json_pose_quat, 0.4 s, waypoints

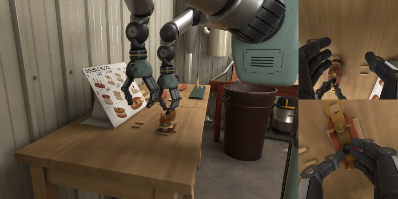R 405 14 100, -6 1 -100, -100 3 6, 12, tips 0 -16 145, 23 14 147, 0 14 147, -23 15 146. L 408 222 172, -3 -1 -100, 97 23 -3, 60, tips 0 39 145, 23 -38 147, 0 -38 146, -23 -38 147. Base. Camera -8 820 361, 52 -82 -24, -85 -53 0
{"right": {"position": [0.405, 0.014, 0.100], "rotation": [0.020, 0.697, -0.716, -0.025], "gripper": 0.012, "thumb": [0.000, -0.016, 0.145], "index": [0.023, 0.014, 0.147], "middle": [0.000, 0.014, 0.147], "ring": [-0.023, 0.015, 0.146]}, "left": {"position": [0.408, 0.222, 0.172], "rotation": [0.009, -0.622, -0.783, 0.013], "gripper": 0.060, "thumb": [0.000, 0.039, 0.145], "index": [0.023, -0.038, 0.147], "middle": [0.000, -0.038, 0.146], "ring": [-0.023, -0.038, 0.147]}, "base": [0.000, 0.000, 0.000]}

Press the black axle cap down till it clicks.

{"right": {"position": [0.405, 0.014, 0.093], "gripper": 0.000, "thumb": [0.000, -0.008, 0.145], "index": [0.023, 0.006, 0.147], "middle": [0.000, 0.006, 0.147], "ring": [-0.023, 0.009, 0.146]}, "left": {"index": [0.023, -0.039, 0.147]}}
